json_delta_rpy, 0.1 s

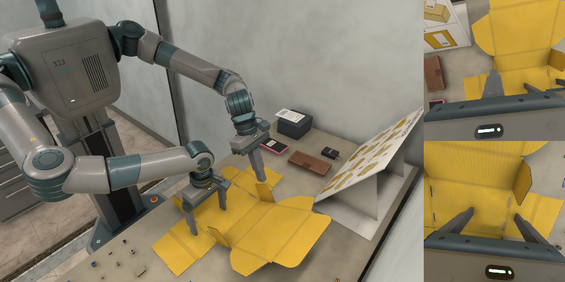R 648 37 15, 4 0 -100, -5 -100 0, 120. L 727 215 112, 35 -2 -94, -5 -100 0, 0. Base. Camera 1050 -301 715, -58 56 -60, 73 68 -8

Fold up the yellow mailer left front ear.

{"right": {"position": {"x": -0.3, "y": 0.1, "z": 0.2}}, "left": {"position": {"x": -19.4, "y": 11.4, "z": -9.5}, "rotation": {"roll": 0.1, "pitch": 2.1, "yaw": 0.0}}}
